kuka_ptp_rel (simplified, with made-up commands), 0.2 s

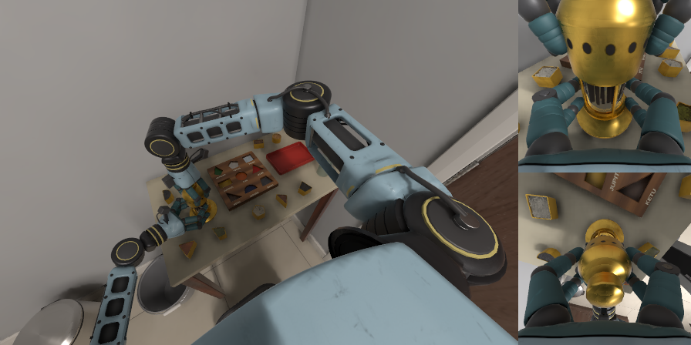R joints 93 19 -100 88 93 -81 -133, 478 -31 125, 0 0 -100, -93 -37 0, 53, tips 19 -34 131, 19 35 131, -19 35 131, -19 -34 131. L joints 4 13 -22 96 78 -50 20, 476 -25 48, 34 -90 -27, -94 -35 0, 44, tips 18 30 130, 19 -30 130, -19 -38 131, -19 38 131. Torso joints 693. Base. Head -33 50. Camera 118 -41 588, 53 -35 -77, -54 -84 0

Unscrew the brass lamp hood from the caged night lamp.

R: PTP_REL {A1 0.07, A2 0.07, A3 0.03, A4 -0.10, A5 0.41, A6 -0.01, A7 -16.73}
R: GRIP(37.8)
R: SET_thumb({thumb_x 0.1, thumb_y -13.8, thumb_z 5.2})
R: SET_index({index_x 0.5, index_y 20.1, index_z 10.8})
R: SET_middle({middle_x 0.5, middle_y 19.5, middle_z 10.8})
R: SET_ring({ring_x 0.5, ring_y -19.3, ring_z 10.0})
L: PTP_REL {A1 0.01, A2 0.02, A3 -0.01, A4 0.09, A5 -0.06, A6 -0.01, A7 0.12}
L: GRIP(28.9)
L: SET_ring({ring_x 0.0, ring_y -1.1, ring_z -1.0})
